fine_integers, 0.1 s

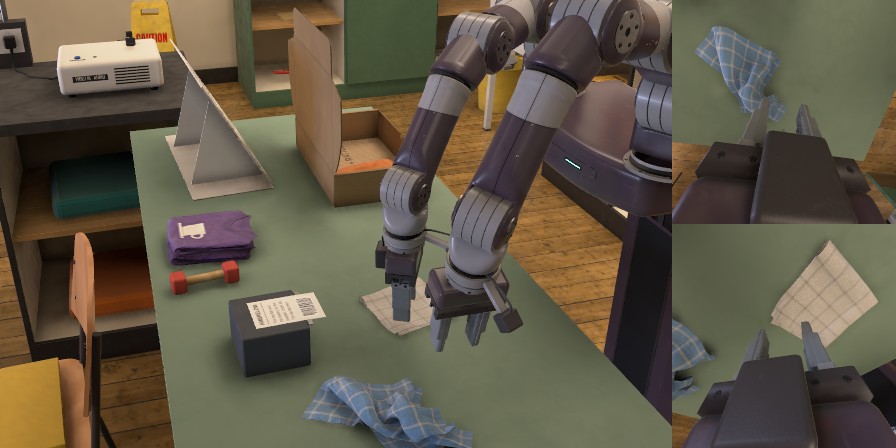R 454 101 58, -6 -9 -99, -46 -88 11, 48. L 462 333 152, -1 -28 -96, -100 1 0, 41. Base. Camera 847 1189 815, -22 -86 -47, -97 25 -1
45372,10077,5842,29509,-7255,-485,4836,46166,33293,15204,20557,-20751,2920,4078,0,0,0

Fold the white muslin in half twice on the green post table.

46058,10703,5565,29318,-7852,-522,4836,46146,33276,15221,20548,-20745,2922,4078,7,-7,-2
